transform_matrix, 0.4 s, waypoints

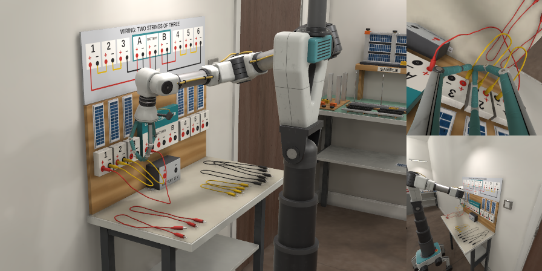R 599 2 970, 11 0 -99, 2 100 0, 3, tips 0 -13 199, 4 2 198, -5 5 200. Base. Camera -625 1631 1631, 49 -83 -27, -86 -51 0
matrix: -0.993 0.016 0.114 0.599 0.015 1.000 -0.003 0.002 -0.114 -0.002 -0.994 0.970; gripper: 0.003; thumb: 0.000 -0.013 0.199; index: 0.004 0.002 0.198; middle: -0.005 0.005 0.200
base: 0.000 0.000 0.000

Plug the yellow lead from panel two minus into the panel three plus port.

matrix: -0.991 0.051 0.127 0.606 0.051 0.999 -0.009 0.001 -0.128 -0.002 -0.992 0.966; gripper: 0.000; thumb: 0.000 -0.004 0.197; index: -0.005 -0.003 0.195; middle: 0.005 -0.002 0.195
